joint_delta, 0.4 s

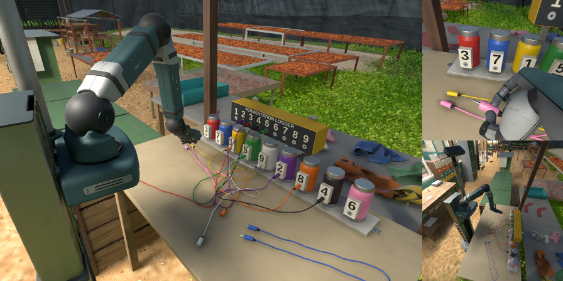R joints -33 52 121 -38 51, 485 319 961, 0 56 -83, 99 -9 -7, 0, tips 18 35 105, 18 58 107, 5 40 64. Torso joints 820. Base. Camera 5 -672 1540, 46 76 -46, 85 -52 0

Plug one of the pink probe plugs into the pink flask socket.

R602423644458526500t503516492i504484490m500500500 B500500500
